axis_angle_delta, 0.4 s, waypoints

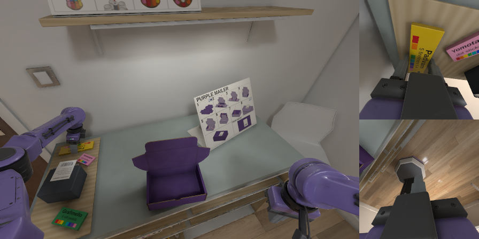R 338 -210 972, 0 0 -100, 0 -100 0, 0. L 483 678 849, -17 29 -94, -86 -51 0, 52. Base. Head 14 41. Camera 132 21 1467, 74 19 -65, 24 -97 0

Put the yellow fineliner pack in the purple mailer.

right position: 0.0 0.0 0.0; gripper: 0.0
left position: 0.2 -0.3 3.0; gripper: 4.8
base: 0.0 0.0 0.0
